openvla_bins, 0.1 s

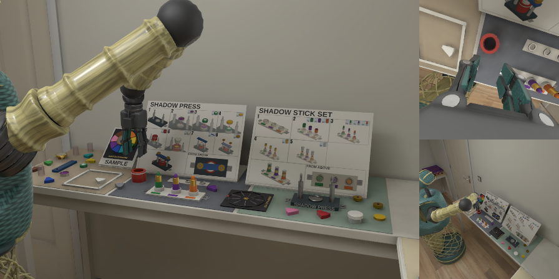R -270 37 1553, -3 95 32, 94 13 -30, 47. Base. Camera 584, -1 -96 -27

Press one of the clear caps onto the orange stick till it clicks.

114 126 140 130 128 127 106 128 128 128
